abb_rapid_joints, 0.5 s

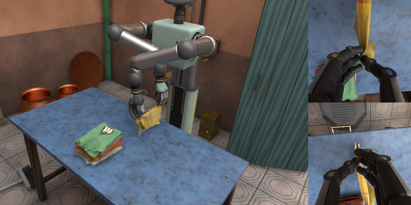R joints 99 -3 -109 123 -64 -6 124, 286 75 954, 0 11 -99, 0 99 11, 0, tips 0 -9 145, 23 -1 144, 0 7 149, -23 -2 146. L joints 102 14 -117 97 -71 9 81, 508 81 957, -1 10 -100, 1 100 10, 0, tips 0 10 145, 23 -1 146, 0 -7 148, -23 2 145. Torso joints 806. Base. Camera 1414 865 1716, -70 -52 -48, -62 78 6
T_ROB_R: MoveAbsJ [99.1,-3.1,-108.5,122.7,-64.0,-5.9,123.7], vmax, fine, tool0;
T_ROB_R: g_MoveTo 0.0;
T_ROB_R: Set_thumb [0.0,-9.4,145.2];
T_ROB_R: Set_index [23.0,-1.4,144.4];
T_ROB_R: Set_middle [0.0,7.4,148.6];
T_ROB_R: Set_ring [-23.0,-1.9,146.0];
T_ROB_L: MoveAbsJ [102.3,13.9,-117.1,96.6,-70.5,8.6,80.6], vmax, fine, tool0;
T_ROB_L: g_MoveTo 0.0;
T_ROB_L: Set_thumb [0.0,10.4,144.7];
T_ROB_L: Set_index [23.0,-1.3,145.6];
T_ROB_L: Set_middle [0.0,-7.2,147.8];
T_ROB_L: Set_ring [-23.0,1.8,144.6];
Set_torso [805.9];
Set_base [0.0,0.0,0.0];

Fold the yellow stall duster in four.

T_ROB_R: MoveAbsJ [95.5,-1.4,-109.4,121.9,-59.0,-11.9,119.9], vmax, fine, tool0;
T_ROB_R: Set_thumb [0.0,1.3,140.3];
T_ROB_R: Set_index [23.0,-0.9,144.3];
T_ROB_R: Set_middle [0.0,-4.1,143.7];
T_ROB_R: Set_ring [-23.0,-5.4,144.3];
T_ROB_L: MoveAbsJ [102.2,12.0,-120.0,95.1,-73.2,8.3,80.6], vmax, fine, tool0;
T_ROB_L: Set_thumb [0.0,0.4,140.3];
T_ROB_L: Set_index [23.0,0.9,144.3];
T_ROB_L: Set_middle [0.0,2.8,144.6];
T_ROB_L: Set_ring [-23.0,2.1,144.4];
Set_torso [806.9];
